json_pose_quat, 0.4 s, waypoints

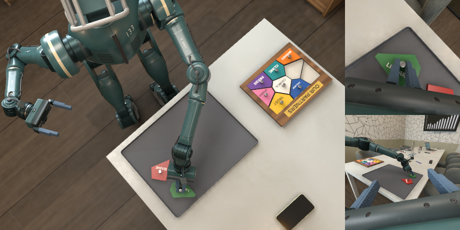R 263 -321 1025, 68 73 -7, 71 -64 28, 110. L 675 -46 780, 51 -36 -78, -59 -81 -1, 13. Base. Camera 829 -30 2271, -29 7 -95, 46 88 -8
{"right": {"position": [0.263, -0.321, 1.025], "rotation": [0.180, -0.623, -0.383, -0.658], "gripper": 0.110}, "left": {"position": [0.675, -0.046, 0.780], "rotation": [0.098, 0.896, -0.295, 0.316], "gripper": 0.013}, "base": [0.000, 0.000, 0.000]}

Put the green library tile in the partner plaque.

{"left": {"position": [0.675, -0.045, 0.794], "gripper": 0.007}}
